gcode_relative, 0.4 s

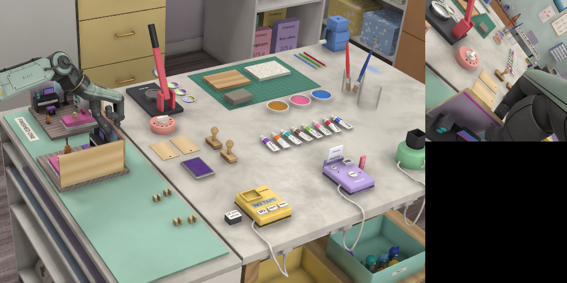R 594 245 875, 14 -24 -96, 98 15 10, 0, tips 20 44 148, 22 66 151, 8 54 76, -14 52 67. Camera 251 -1519 1951, 30 79 -53, 95 -32 5

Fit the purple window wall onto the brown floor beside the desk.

G91 G1 X3.7 Y1.1 Z8.6 A-2.7 B1.6 C0.5 S0.2
